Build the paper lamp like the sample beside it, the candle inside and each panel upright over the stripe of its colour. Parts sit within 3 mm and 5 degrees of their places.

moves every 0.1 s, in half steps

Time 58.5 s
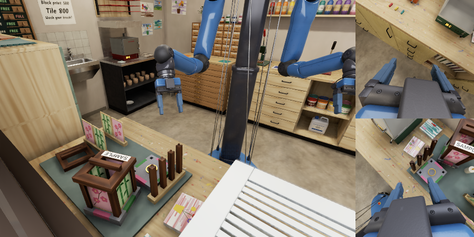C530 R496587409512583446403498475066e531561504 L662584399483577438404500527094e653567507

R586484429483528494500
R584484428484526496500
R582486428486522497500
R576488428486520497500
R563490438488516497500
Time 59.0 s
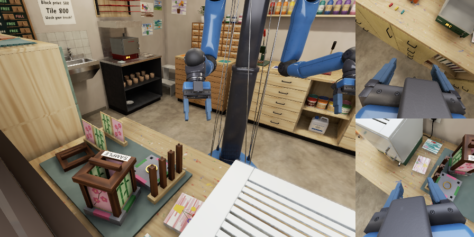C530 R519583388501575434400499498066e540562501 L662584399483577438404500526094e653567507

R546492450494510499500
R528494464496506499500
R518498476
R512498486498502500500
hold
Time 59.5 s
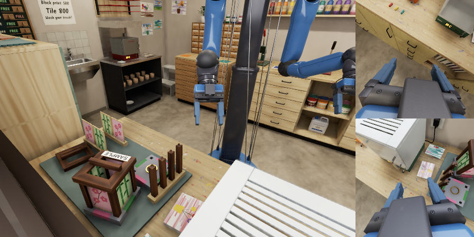C530 R525582380498573432400500503066e543560496 L662584399483577438404500526094e653567507

hold
hold
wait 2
B503498496
B509495488
B515491481
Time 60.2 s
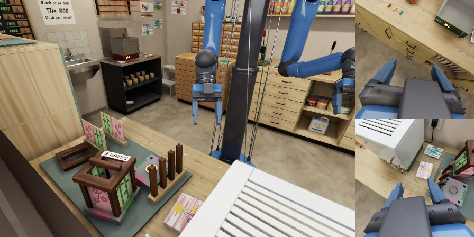C530 R522581381497573432400500504066e541560496 L659584397482576438404500528094e651567505

L495500497 B520488475
B525485469
B529482463
B531480460
B532480458
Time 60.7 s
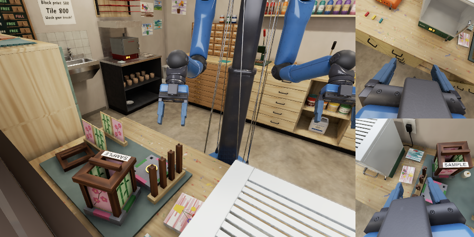C530 R490582382489573433401500517066e523560494 L628584380474577441408500540094e634567489

B533479456
B532479456
B532480457
B530481460
B528483464
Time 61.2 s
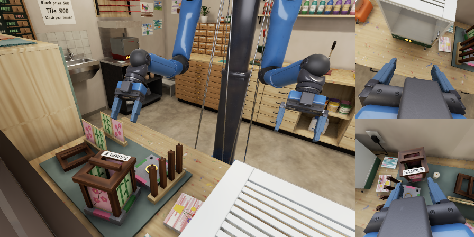C530 R449582390478573436406500533066e501560494 L585584365465577446416500555094e610567472

B524485469
B519488474
B514491481
B509495488
hold
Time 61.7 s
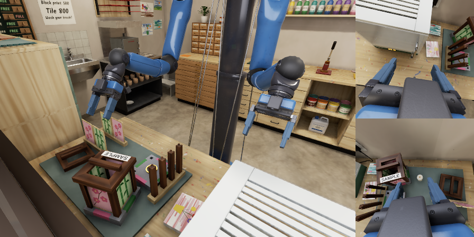C530 R428582397472573438409500541066e489560496 L560584360460577450421500562094e595567464

hold
hold
hold
hold
hold
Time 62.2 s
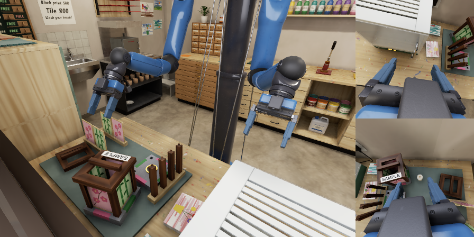C530 R429582397472573438409500541066e489560496 L562584360460577450422500562094e595567464

hold
R500508500e500508500 L500508500e500508500
R502520500e500522500 L502520500e500522500
R502532500e500536500 L502534500e500536500
R502544500e500542500 L502546500e500542502
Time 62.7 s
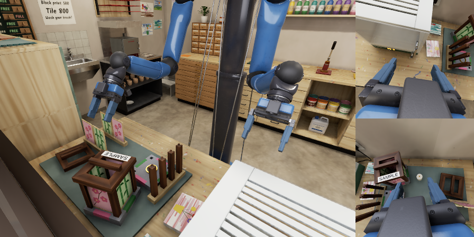C530 R428587397472573438409500541066e489564497 L561588360460577450422500562094e595572464

R500554500e501544502 L500554500e501542504
R498548500e501542502 L498548500e500540502
R498538500e500540500 L498538500e500540500
R500538500e500540500 L500538500e500540500
R502538500e500540500 L502538500e500540500
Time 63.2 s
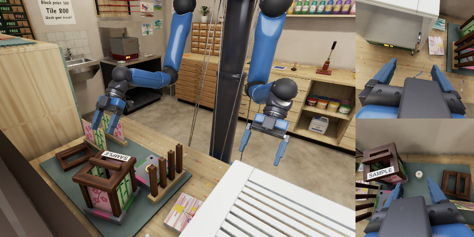C530 R428600397472573438409500541066e489576497 L561602360460577450422500562094e595583465

R502538500e500540500 L502538500e500540500
R500538500e500540500 L500538500e500540500
R500538500e500540500 L500538500e500540500
R500530500e499538498 L500530500e499540496
R500516500e499528498 L500516500e499530496
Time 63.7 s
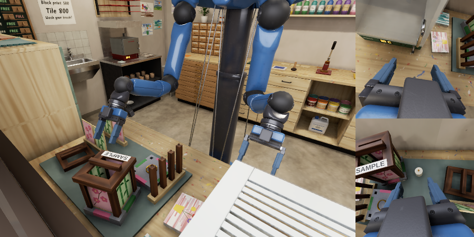C530 R428610397472573438409500541066e489587497 L561612360460577450422500562094e595595464

hold
hold
hold
hold
hold
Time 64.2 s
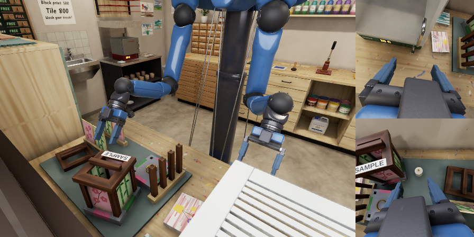C530 R428611397472573438409500541066e489589496 L561612360460577450422500562094e595596464

R487520484
R475542467
R462558453498498501500 L500500500
R454566445
R461558451
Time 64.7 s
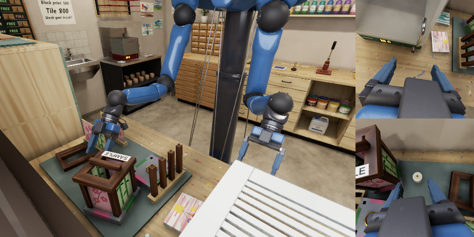C530 R421623387472573437408500540066e483584489 L561612360460577450422500562094e595596464

R472544462
R484530473
R492518483
R496510493498500500500
hold
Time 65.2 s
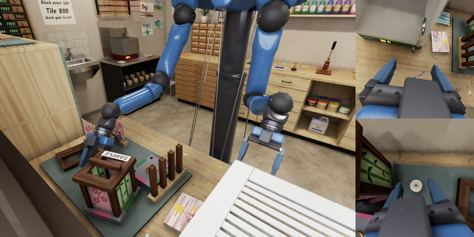C530 R416631380472572437408500540066e478578482 L561613360460577450422500562094e595596464

hold
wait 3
R502498500
hold
R502500500
hold
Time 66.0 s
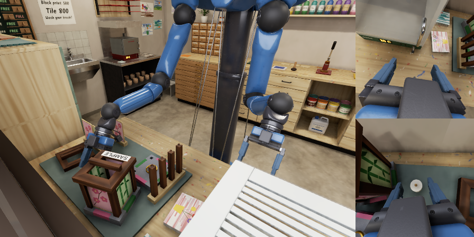C530 R416631380472572436408501540066e479578482 L561613360460577450422500562094e595596464

hold
R496522493500500502500
R492546483
R490550481
R492542483500500500460
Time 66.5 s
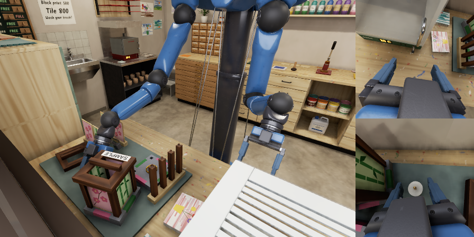C530 R415640377472572436408500540066e476574478 L561613360460577450422500562094e595596464

R496526491500500500460
R500506498500500500460
hold
R501498502500500500460
R500500500500500500460
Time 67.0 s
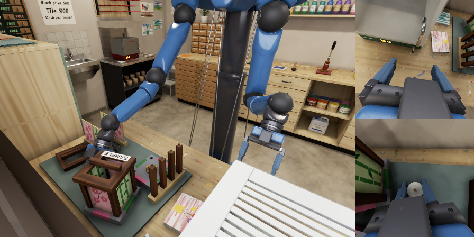C530 R414642376472572436408500540037e474571475 L561612360460577450422500562094e595596464

R500500500500500500490
R500500500500500500490
R500496500500500500490
R501480504
R506462510
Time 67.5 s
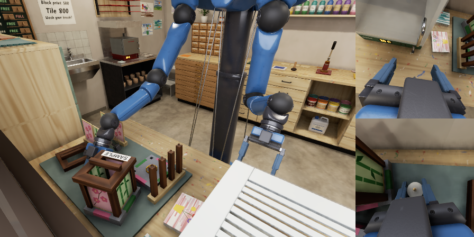C530 R415639377472572436408500540037e475573476 L561613360460577450422500562094e595596464

R519460530
R539468551
R566476558
R590480554
R602480538
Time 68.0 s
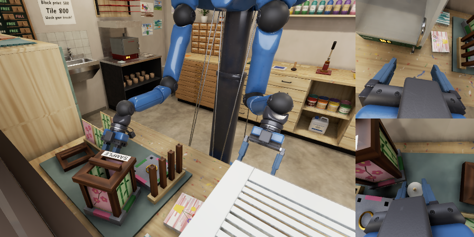C530 R431631390472572436409500540036e489587493 L561612360460577450422500562094e595596464

R609480519
R611482503
R611484493
R607486486
R598492481
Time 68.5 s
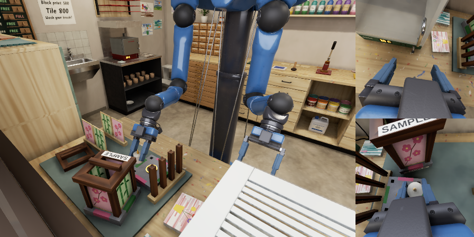C530 R461627389471572436409500541036e502593502 L561613360460577450422500562094e595596464

R577504480
R554514483
R527518490
R509520496
hold
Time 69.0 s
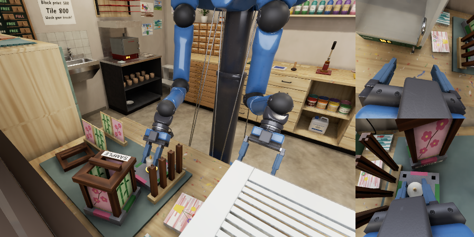C530 R472631386472572436408500540036e505593502 L561613360460577450422500562094e595596464

R500502502
hold
hold
R500510500
R500520500
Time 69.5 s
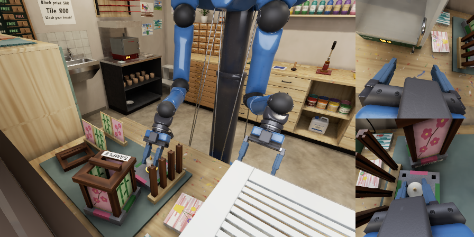C530 R471632387472572436408500540036e505593502 L561613360460577450422500562094e595596464

R500522500
R500518500500500500529
R500510500
hold
hold
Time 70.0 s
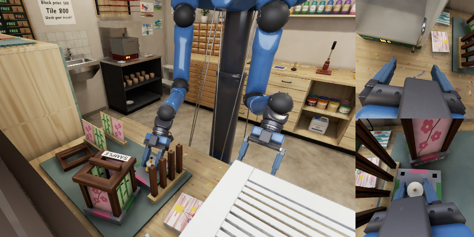C530 R471636386472572436408500540052e505593502 L561613360460577450422500562094e595596464

hold
hold
R500496502
R504476509
R508456517
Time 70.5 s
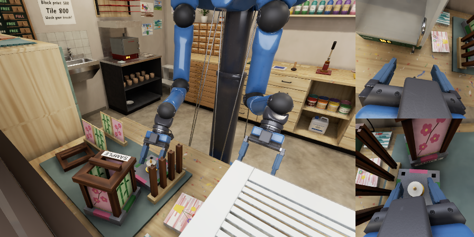C530 R472632388472572436408500540065e505593503 L561613360460577450422500562094e595596464

R514442520500494500500
R517434521502484500500
R526434513502468500500
R536438505502452499469
R541442500504444499500
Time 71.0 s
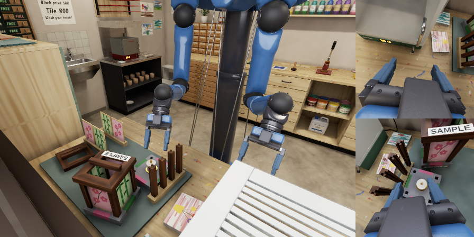C530 R479615392491573432401500512065e505594506 L561612360460577450422500562094e595596464

R544446499504442499500
R544454497502440499500
R540462496502440500500
R538470495502442500500
R538480495504444501500
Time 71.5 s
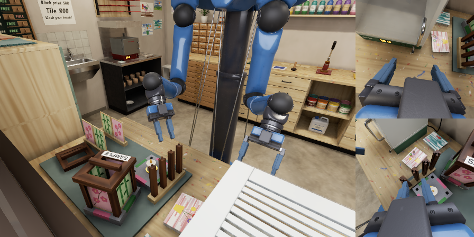C530 R491604391528575440410499457034e500591497 L561613360460577450422500562094e595596464

R536494495504444501500
R534504494502448500500
R528508495502458500500
R524508496502470500500
R519504499502480500500
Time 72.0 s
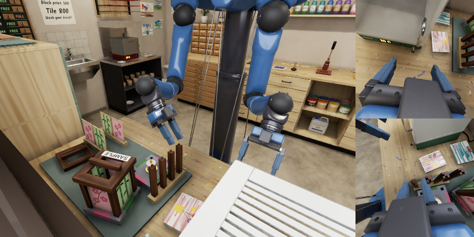C530 R499605389548576457434500425034e496586486 L561613360460577450422500562094e595596464

R515498500500486500500
hold
hold
R500500500
hold
R502504499
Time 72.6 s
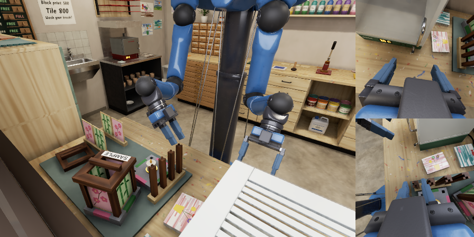C530 R500605389550576459437500422034e496585485 L561613360460577450422500562094e595596464

R508524494
R515544489
R516550487
R513544489501500502465
R508524494
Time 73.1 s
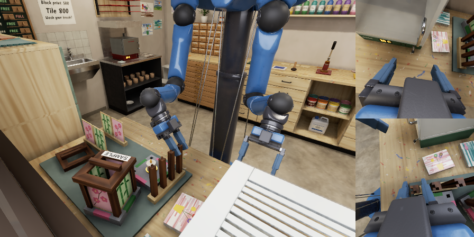C530 R504616386550577460437500422034e497585485 L561613360460577450422500562094e595596464

R502506499
hold
hold
hold
R500496500
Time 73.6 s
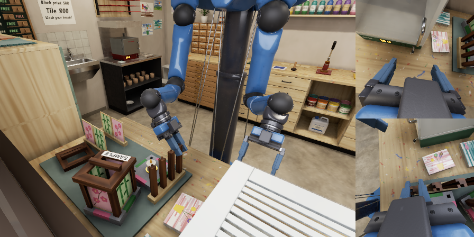C530 R504616386550577460437500422021e498585485 L561613360460577450422500562094e595596464

R500478498
R498458500500502500500
R495448503500510500500
R487444503498522500500
R467442508500538500500
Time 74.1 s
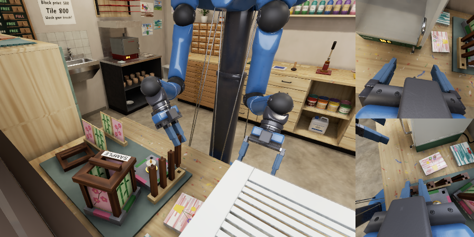C530 R501604386544577453428499431021e498586485 L561613360460577450422500562094e595596464

R445440513500550498500
R429446511500556498500
R420452507500558500500
R420464498500558502500
R419474492500560500500
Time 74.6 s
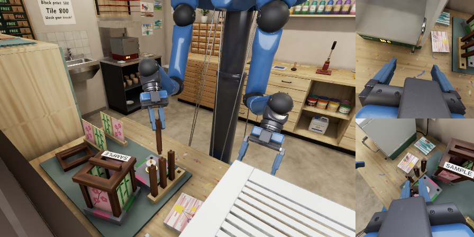C530 R481591388514577437402500479021e497587489 L561612360460577450422500562094e595596464

R420484490500558500500
R421496486500558502500
R425512485500560500500
R431526487500558500500
R440542493500556502500
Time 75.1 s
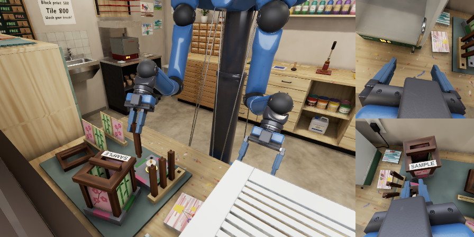C530 R460593385478577440406500535021e496586487 L561613360460577450422500562094e595596464

R451554498500552502500
R469554500500542500500
R483546502500532500500
R491536504502518500500
R498526501502506500500
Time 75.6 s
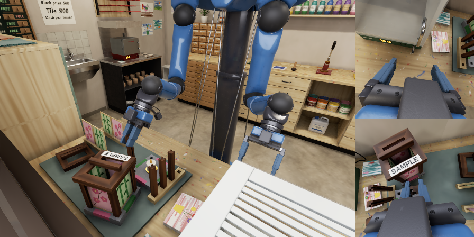C530 R453606385460577450421500561021e498586487 L561613360460577450422500562094e595596464

R502512500
R502504500
hold
hold
R500508500
R500516500
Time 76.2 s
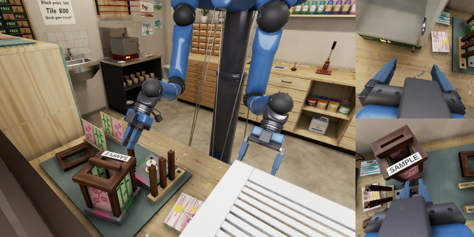C530 R453608385460577450421500561021e498587487 L561613360460577450422500562094e595596464

R500520502
R501518502498498500500
R502510500
R500502500500500500500
hold
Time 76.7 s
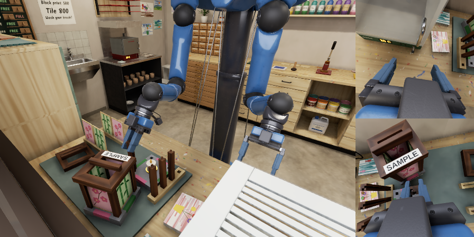C530 R453611385461577449421500561021e499587489 L561613360460577450422500562094e595596464

hold
R500512500
R500524500500500500514
R500518502
hold
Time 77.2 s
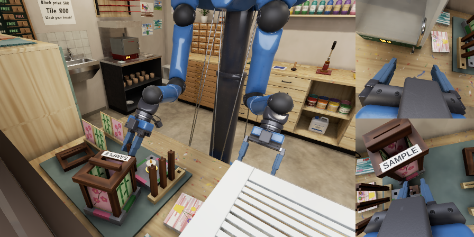C530 R453615385461577449421500561035e499588489 L561613360460577450422500562094e595596464

hold
R502494500
R507476506
R511456513
R515444520
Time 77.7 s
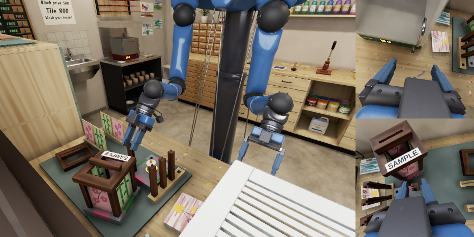C530 R455608387461577449421500561035e499588490 L561613360460577450422500562094e595596464

R523438522
R544446513500502500500
R566454500
R582458484
R594462472500502500500
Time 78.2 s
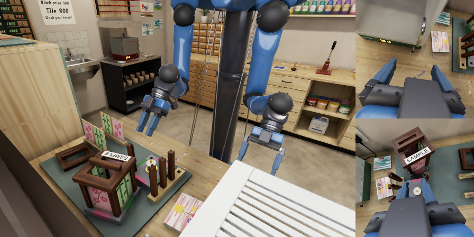C530 R472594387460576449421500562035e504587488 L561613360460577450422500562094e595596464

R595474466
R589490467
R570518474
R548542483
R527552492
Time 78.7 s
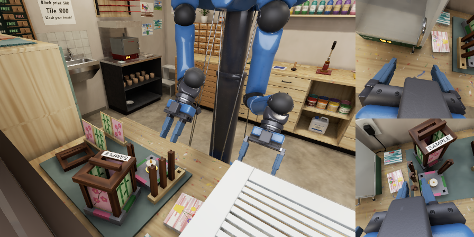C530 R491598380460576450422500563035e512585483 L561613360460577450422500562094e595596464

R515548500
R512534501
R515520500
R511508499
R502502500
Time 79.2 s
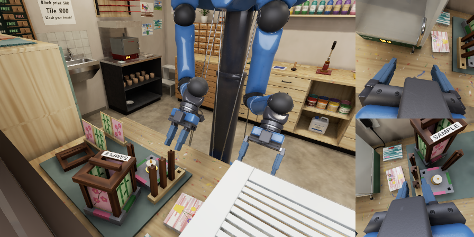C530 R494605380460576449422500562035e513586485 L561613360460577450422500562094e595596464

hold
hold
hold
hold
R494522492
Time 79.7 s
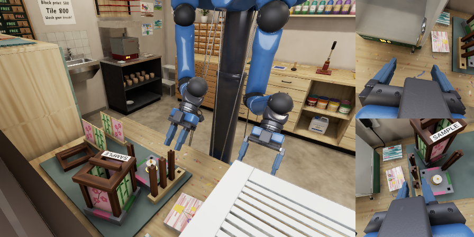C530 R494605380460576449422500562035e513586485 L561613360460577450422500562094e595596464

R487546484
R485552484500502500500
R489544487500502500465
R494524492
hold
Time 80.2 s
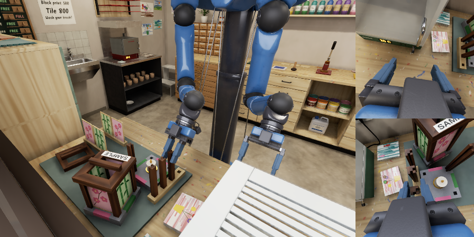C530 R491616376459577450422500563023e512586484 L561613360460577450422500562094e595596464

hold
hold
hold
R500496500
R500478500
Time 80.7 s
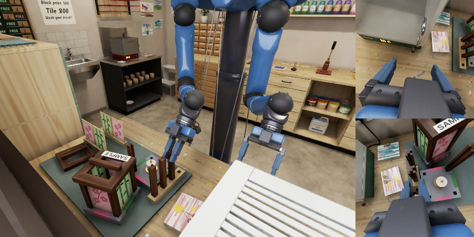C530 R491615376460577450422500563021e512586484 L561613360460577450422500562094e595596464

R500458500500498500500
R501452502500488500500
R501456502500476500500
R500466506500462500500
R501478511500450500500
